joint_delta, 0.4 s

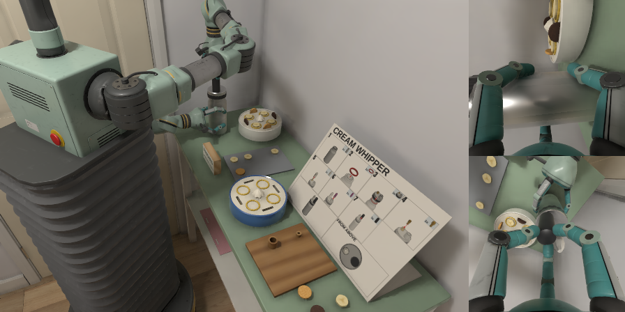R joints 92 16 -79 71 -137 127 135, 585 -84 278, 0 0 -100, 57 82 0, 24, tips 0 -21 146, 18 8 146, -15 12 145. L joints 22 4 -49 85 -30 -25 93, 598 -97 88, 86 -50 -10, -33 -40 -86, 77, tips 0 42 145, 30 -12 144, -55 -36 146. Torso joints 467. Base. Camera -393 -762 813, 67 40 -62, 52 -85 1

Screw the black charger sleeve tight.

R503500500498501502501507t500496500i504502500m496502500 L496496505500492500501485t499489497i472497491m547528491 B500500500
